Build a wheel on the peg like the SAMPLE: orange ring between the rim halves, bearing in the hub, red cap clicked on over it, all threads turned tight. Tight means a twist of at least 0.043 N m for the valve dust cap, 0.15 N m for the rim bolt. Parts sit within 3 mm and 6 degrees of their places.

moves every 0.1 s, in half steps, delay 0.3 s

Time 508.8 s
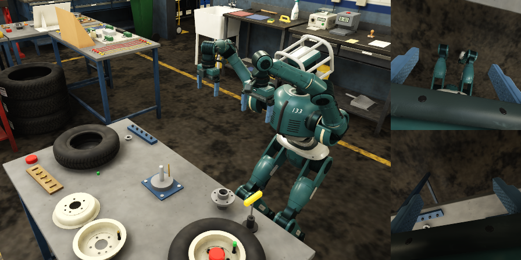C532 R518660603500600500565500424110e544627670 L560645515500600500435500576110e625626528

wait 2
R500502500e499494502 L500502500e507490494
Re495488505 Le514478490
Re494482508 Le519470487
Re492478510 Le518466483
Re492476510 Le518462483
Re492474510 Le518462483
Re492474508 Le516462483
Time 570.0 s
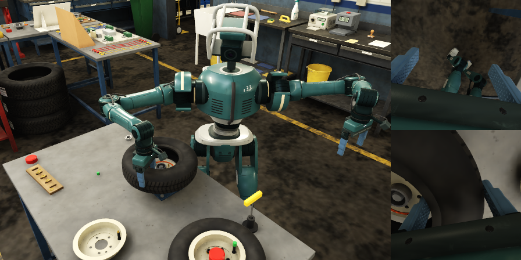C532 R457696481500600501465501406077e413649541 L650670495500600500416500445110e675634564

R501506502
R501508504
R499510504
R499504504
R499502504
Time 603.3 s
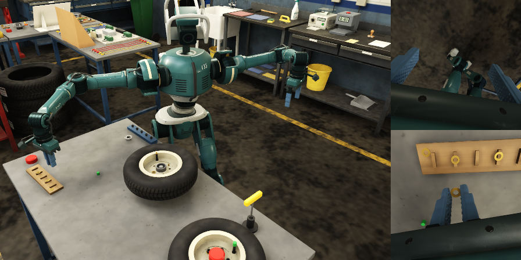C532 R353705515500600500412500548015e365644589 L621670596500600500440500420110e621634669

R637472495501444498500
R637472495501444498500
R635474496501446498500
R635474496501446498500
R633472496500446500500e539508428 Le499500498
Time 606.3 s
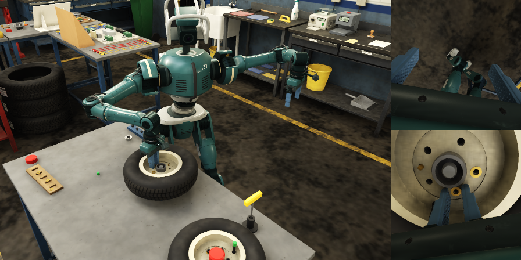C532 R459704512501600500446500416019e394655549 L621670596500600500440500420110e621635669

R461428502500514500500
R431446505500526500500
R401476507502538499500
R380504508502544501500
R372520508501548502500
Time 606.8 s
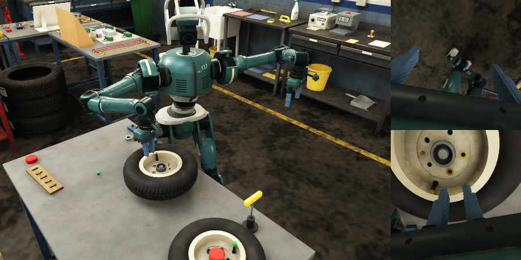C532 R453688513501600500440500420022e391650551 L621670596500600500440500420110e621635669

R368522509500550500500
R370524509500550500500
R370524509501548502500
R370524509501548502500
R370524509500550500500
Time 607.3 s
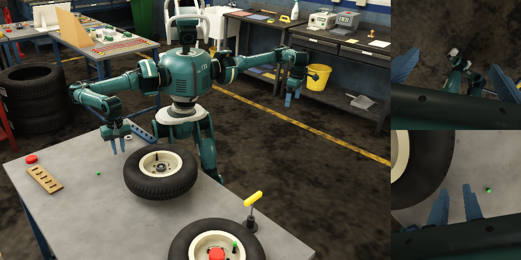C532 R420690515501600500411501453022e374648570 L621670596500600500440500420110e621635669

R370524509500550500500
R370524509501548502500
R370524509501548502500e490496532
R370524509501550502500e494502524
R368524509499550502500
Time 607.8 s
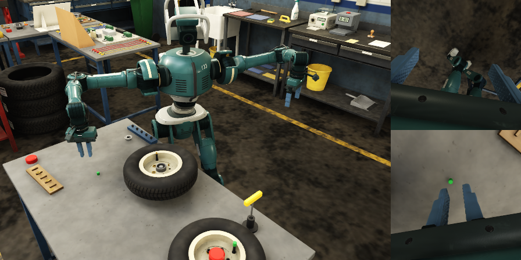C532 R384696517501600500400501499022e365644589 L621670596500600500440500420110e621635669

R370526509499548502500
R373528510501548502500
R382534508500544500500
R402546505501536502500
R427558505501528502500
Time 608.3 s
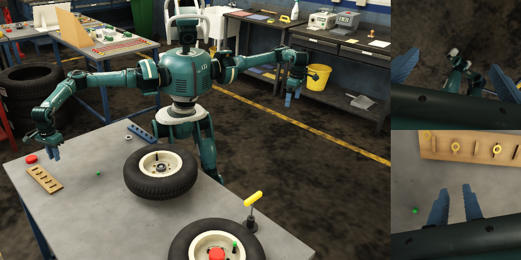C532 R349703520501600500410501544022e363643594 L621670596500600500440500420110e621635669

R459554500499516502500
R483542498
R498524499
R502508499500500500500
hold
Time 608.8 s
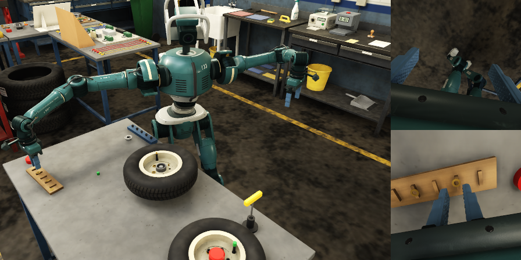C532 R328716521501600500425501566022e366646585 L621670596500600500440500420110e621635669

hold
hold
hold
R501500498
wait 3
R501512502
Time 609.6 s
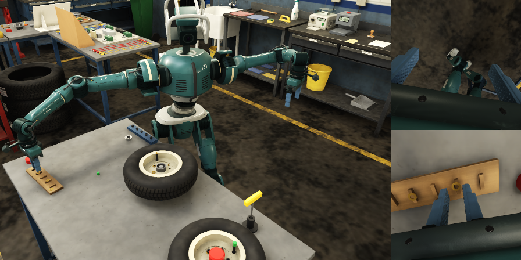C532 R328718521501600500425501566022e366647584 L621670596500600500440500420110e621635669

R499524504501500502500
R499526504
R500520500
R500510500
R500504500500500500491
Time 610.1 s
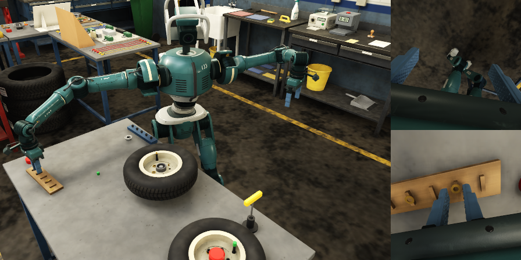C532 R328721522500600500425500566022e367647583 L621670596500600500440500420110e621635669

hold
hold
hold
R500496500
R500480500
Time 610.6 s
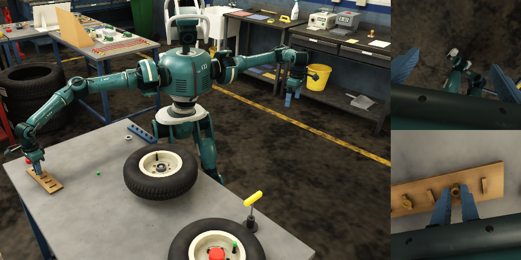C532 R328723522500600500425500566015e367648583 L621670596500600500440500420110e621635669

R504462499
R522450496500496500500
R546446492500490500500
R579450488499482498500
R609458482499476498500e491494527
R624464478500474500500e494502516
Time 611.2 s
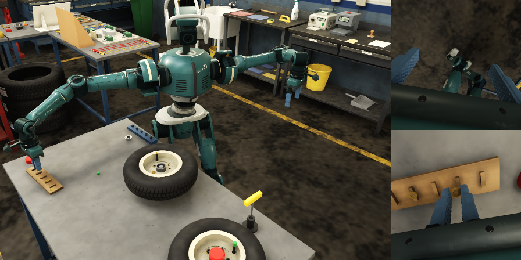C532 R330716521500600500424500565015e366646586 L621670596500600500440500420110e621635669

R626466478502472499500
R629468479501472498500
R631470478501470498500
R631470478501470498500
R631470478499472498500
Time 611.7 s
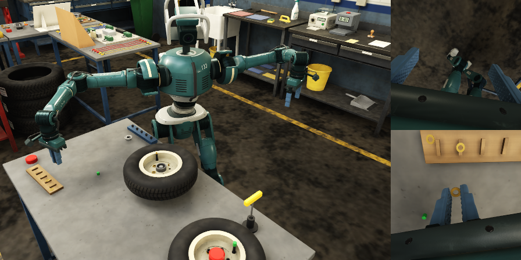C532 R358704517499600500412499547015e364644592 L621670596500600500440500420110e621634669

R629468479499472498500
R629468479502472499500
R629468479502472499500
R629468479499472498500
R629468479499472498500e550504423
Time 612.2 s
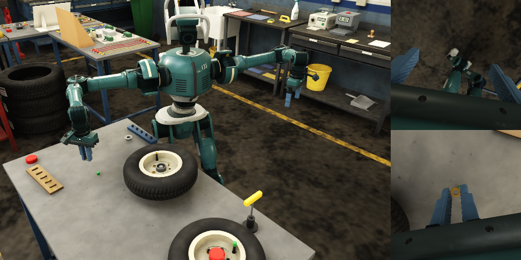C532 R394696511500600499402500522015e367646582 L621670596500600500440500420110e621634669

R627468479502472499500e561496418
R627468479500470500500
R629470479500470500500
R629470479499472498500
R623476480499474498500
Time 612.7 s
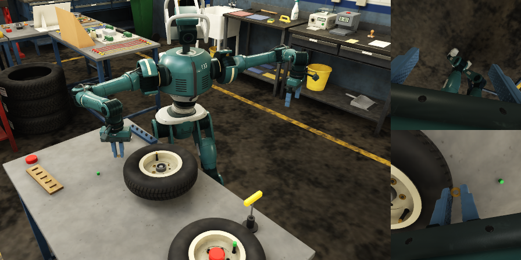C532 R429687506500600500400500495015e381648561 L621670596500600500440500420110e621634669

R607500483500476500500
R587528486500480500500
R556552492500488500500
R528562495499494498500
R510558497
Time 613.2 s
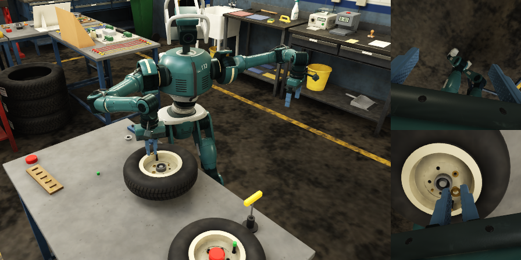C532 R462681500500600500405500469015e404647543 L621670596500600500440500420110e621634669

R504548499
R500542500
R501536502
R498520501
hold
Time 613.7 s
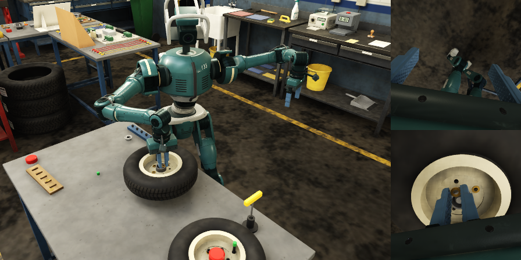C532 R470695499500600501407500464015e409652540 L621670596500600500440500420110e621634669

R500500500
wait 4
R498500501
hold
hold
hold
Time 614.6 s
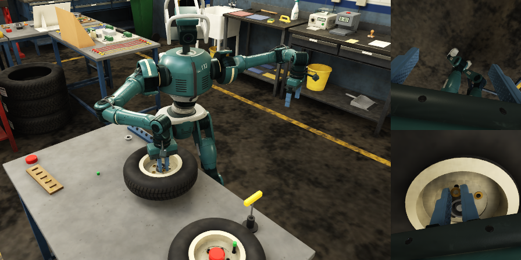C532 R470700499500600500407500464015e409654541 L621670596500600500440500420110e621634669

R501512502500498500500
R501524502
R499524502
R500518500498500501500
R500510500
R500504500500500500504
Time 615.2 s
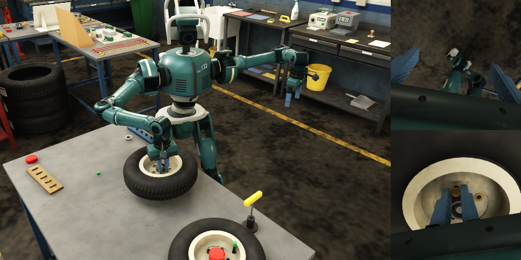C532 R470702499500600500407500463015e408655541 L621670596500600500440500420110e621634669

hold
R500498500
R500484500
R500462500
R500436500
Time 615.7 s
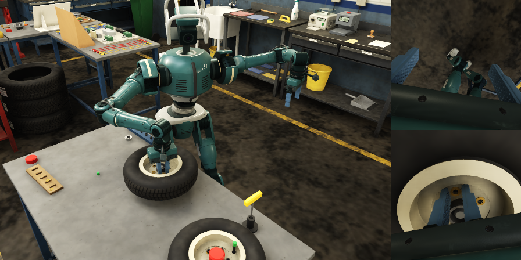C532 R470705499500600500407500463019e408656541 L621670596500600500440500420110e621634669

R498416501
R482410501500506500500
R457418503501512502503
R425452505501518502500
R399486508500524500500
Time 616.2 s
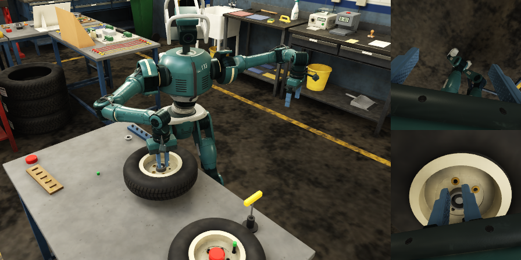C532 R470692499500600500407500463019e408651541 L621670596500600500440500420110e621634669

R381514510502530499500e413500554
R373528510502532499500
R372534508500532500500
R372536508500532500500
R373534510500532500500
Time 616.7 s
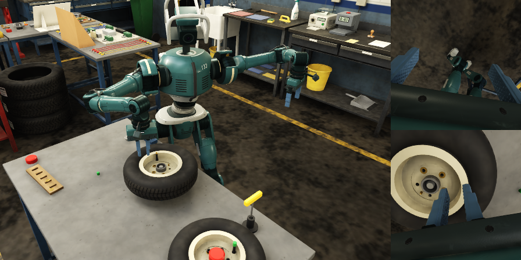C532 R448682501500600500402500481022e394647549 L621670596500600500440500420110e621635669

R371534511501532502500
R371534511501532502500
R372534508500532500500
R372534508500532500500
R373534510499532502500
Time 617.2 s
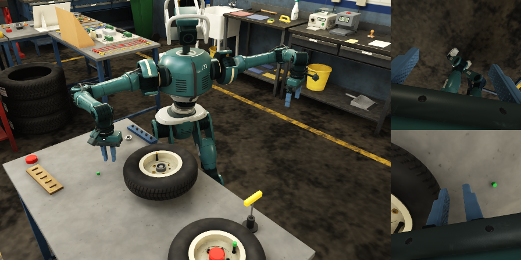C532 R413691504500600500401500512022e375648568 L621670596500600500440500420110e621635669

R373534510499532502500
R373534510500532500500
R373536510500532500500
R376538509499532502500
R394542507499526502500
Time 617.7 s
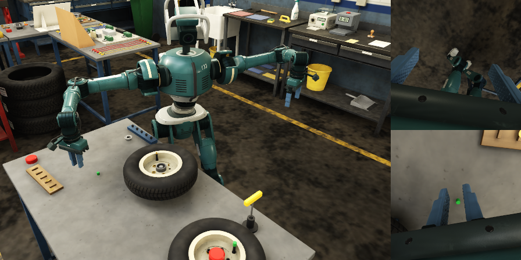C532 R378701506500600500409500541022e368646581 L621670596500600500440500420110e621635669

R415548506501520502500
R449546503500514500500
R476538502
R492520500
R499506498
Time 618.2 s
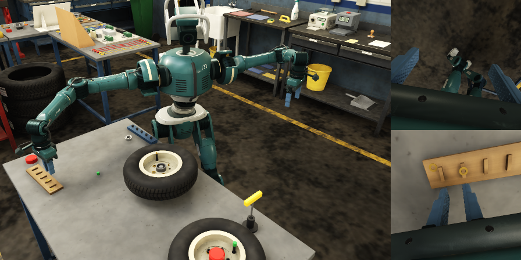C532 R348712508500600500423500564022e368647580 L621670596500600500440500420110e621635669

hold
hold
R501514502
R501528504
R501530502
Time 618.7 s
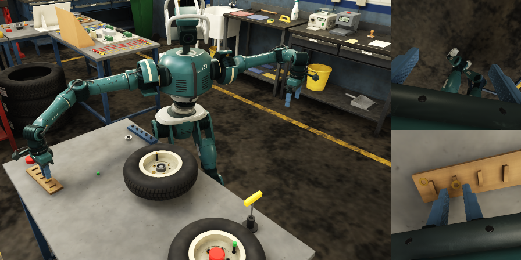C532 R344717509500600500425500566022e369649578 L621670596500600500440500420110e621635669

R500522500
hold
R502502499500500500491
R502500499
hold
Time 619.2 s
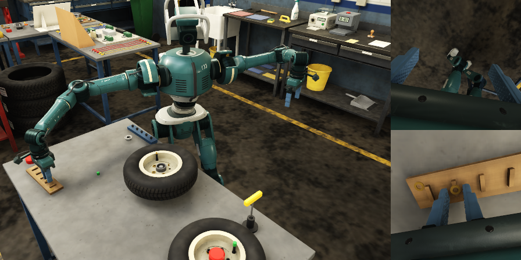C532 R344723509500600500425500566022e369650578 L621670596500600500440500420110e621635669

hold
R500498500
R500482500
R504462499
R519450501500498500500
R542444502500494500500
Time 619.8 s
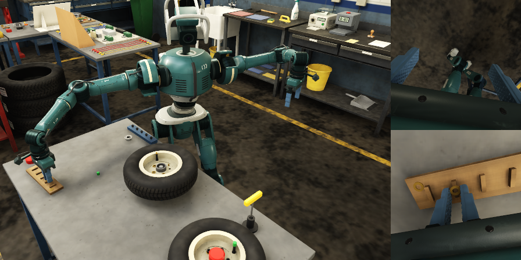C532 R345723509500600500425500566015e369650578 L621670596500600500440500420110e621635669

R578448505500486500500
R607454505500480500500
R622460508500478500500
R626464507502478499500
R626466507501478498500
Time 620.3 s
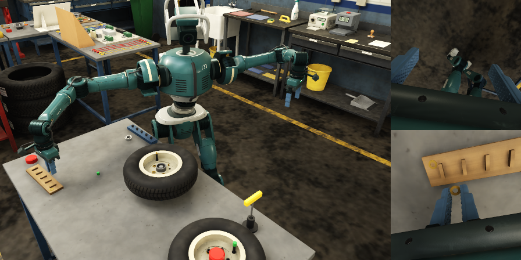C532 R354710509500600500421500562015e367646583 L621670596500600500440500420110e621635669

R628466506501478498500
R628464508501478498500
R630464508501478498500
R628466506500478500500
R628466506500478500500e532508440 Le498500501
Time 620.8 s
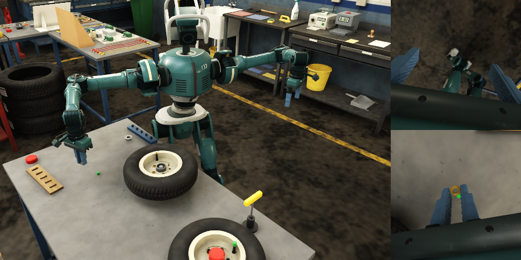C532 R388700512499600500410499544015e366645584 L621670596500600500440500420110e621635669

R628464506501478498500e539502434
R628462506501476498500
R628466508502476499500
R626466509500478500500
R624468509500478500500
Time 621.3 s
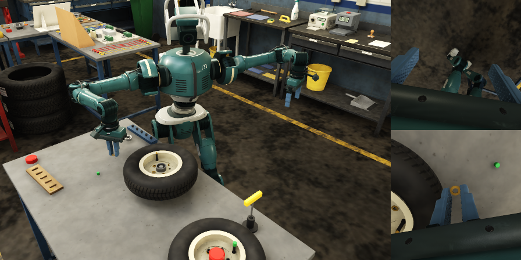C532 R422690514500600499403500524015e374648570 L621670596500600500440500420110e621634669

R620474508502480499500
R605500506502482499500
R583528503499486498500e551506466
R552550503499490498500
R525558502
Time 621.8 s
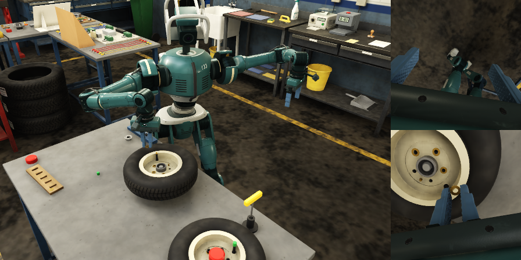C532 R456681516499600500400499503015e393648549 L621670596500600500440500420110e621634669

R511558501500498500500
R502548501
R500540500
R498534501
R500520500
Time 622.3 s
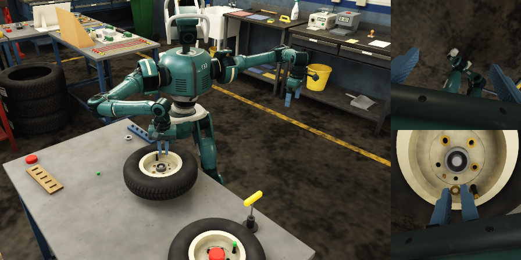C532 R469693517499600500400499496015e401652544 L621670596500600500440500420110e621634669

hold
hold
hold
R498510501499500498500
R497520503
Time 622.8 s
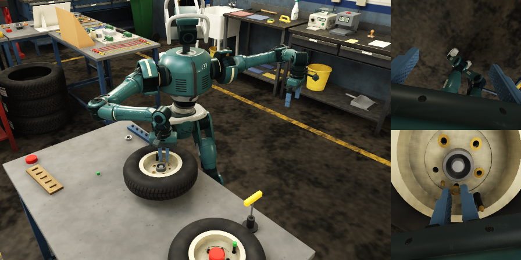C532 R469700517499600500400499495015e401655545 L621670596500600500440500420110e621634669

R497522503
R500518500
R500510500
R500504500500500500504
hold
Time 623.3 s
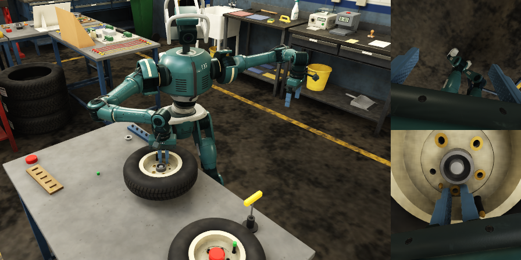C532 R469704517500600500400500495015e400656546 L621670596500600500440500420110e621634669

R502502499
R502488499
R500466500
R500436500
R496418499500502500500
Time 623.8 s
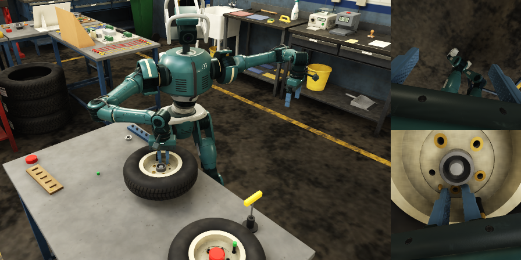C532 R469704517500600500400500495019e400656546 L621670596500600500440500420110e621634669

R483412496500512500500
R463420493500526500503
R433448488502544499500
R407480483502560499500
R387510480500572500500
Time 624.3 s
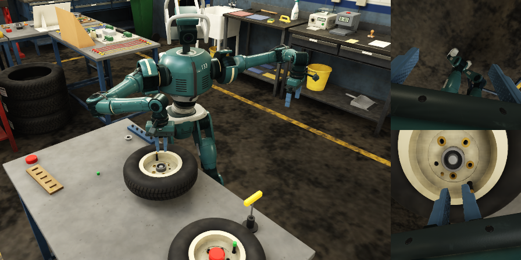C532 R466685516500600499400500502020e400650545 L621670596500600500440500420110e621634669

R379528478500580500500
R377536480501582502500
R375536479501582502500
R374534477500582500500
R375534479500582500500
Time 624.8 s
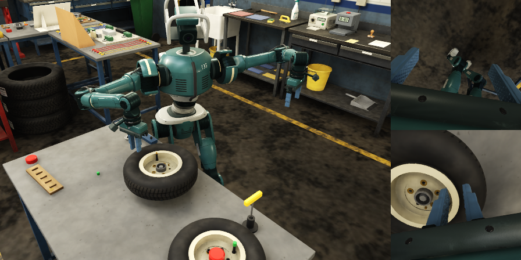C532 R438685512501600500421501561022e384648557 L621670596500600500440500420110e621634669

R377536478501582502500
R375536479501582502500
R375534479500582500500
R375534479500582500500
R377534478501580502500
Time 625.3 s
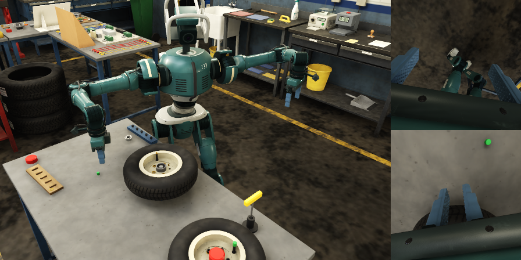C532 R404694505501600500487500599022e372648572 L621670596500600500440500420110e621634669

R376534476499580502500
R380538477499578502500
R389546479501574502500
R413556483501560502500
R439562487499542502500
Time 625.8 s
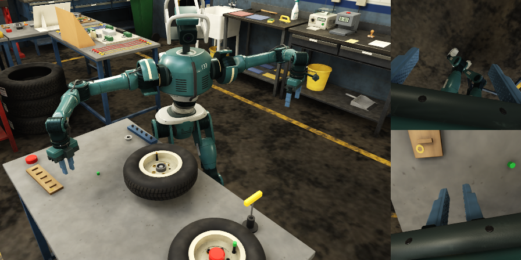C532 R370704500501600500560499580022e370648575 L621670596500600500440500420110e621634669

R467554492498522501500e515512479
R488542495498508501500
R499520496
hold
hold
